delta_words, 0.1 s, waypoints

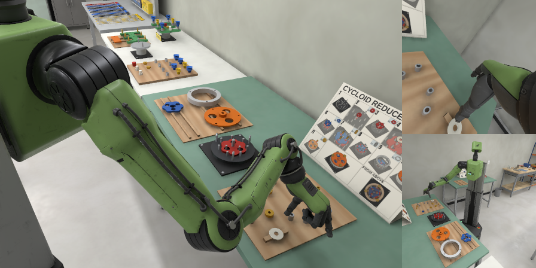R 299 638 527, 1 100 -9, 77 -7 -64, 71, tips 15 -12 123, 15 105 124, 6 43 75, -10 41 66. Base. Camera 1570, 1 56 83, 100 -2 0

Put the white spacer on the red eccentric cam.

R left 9 down 5 tipaway 0 close 9t500511501i500493501m500500500r500500499 B500500500
